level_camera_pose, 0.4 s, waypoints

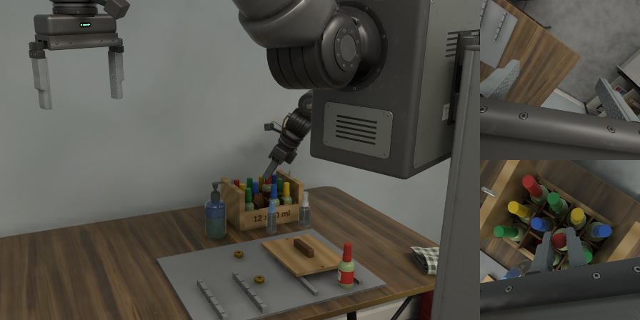R 93 545 1617, -46 87 17, 36 0 93, 19. L -242 141 795, 0 100 0, -69 0 -72, 110. Base. Camera 1441, 0 29 96, 100 0 0
R523636654454587517536500593019 L440535449500600500431500428110 B500500500

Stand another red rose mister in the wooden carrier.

R523645654454587519537499593013 B500500499
